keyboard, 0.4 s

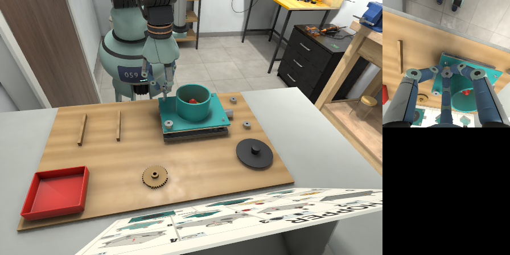R -64 363 530, 1 100 0, 100 -1 -2, 18, tips 0 -16 146, 15 9 146, -14 8 146. Base. Camera 470, 3 71 71, 100 -5 0

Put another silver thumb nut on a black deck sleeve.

> a2 f9 s1 x15
